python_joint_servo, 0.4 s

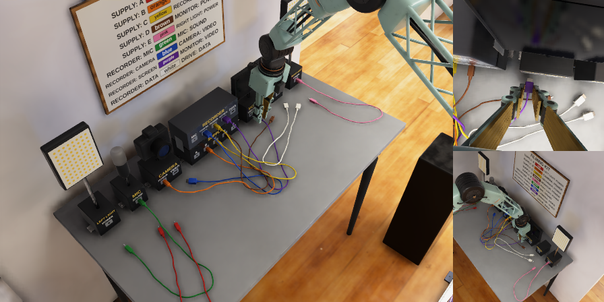R joints 12 60 81 5 29 -16, 982 -192 59, 17 0 -99, 0 -100 0, 20. Torso joints 221. Base. Camera 211 726 1168, 49 -46 -74, -72 -69 -4
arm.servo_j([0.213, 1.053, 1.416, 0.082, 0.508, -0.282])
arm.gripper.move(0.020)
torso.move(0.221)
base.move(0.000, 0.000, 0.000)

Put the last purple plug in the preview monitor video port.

arm.servo_j([0.212, 1.055, 1.412, 0.077, 0.501, -0.274])
arm.gripper.move(0.000)
